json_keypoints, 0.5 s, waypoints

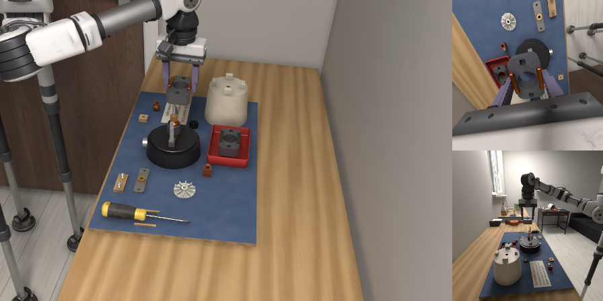R 674 10 231, 0 -1 -100, -96 -27 0, 56. Base. Camera 1122 -900 827, -26 75 -61, 92 38 8
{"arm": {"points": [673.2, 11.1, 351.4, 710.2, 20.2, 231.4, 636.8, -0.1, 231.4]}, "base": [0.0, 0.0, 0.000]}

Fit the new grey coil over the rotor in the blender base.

{"arm": {"points": [653.4, 17.1, 346.1, 684.2, 27.3, 225.9, 621.7, 5.7, 226.2]}, "base": [0.0, -0.3, 0.000]}
